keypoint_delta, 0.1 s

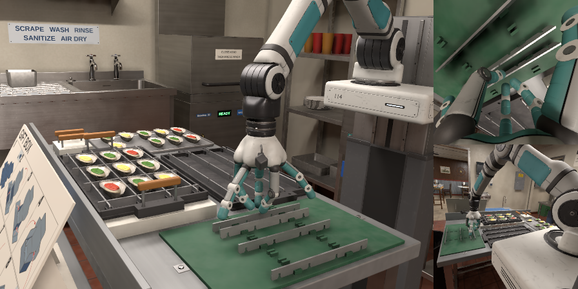R 98 341 789, 3 100 -4, -51 5 86, 15, tips 0 -14 146, 111 -36 129, 9 13 146, -10 13 146, -111 -36 130. Base. Camera 377, 1 26 96, 100 -3 0

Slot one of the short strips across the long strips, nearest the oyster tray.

R501515500497500505502500497i500500500m500500500r500500500l499500499
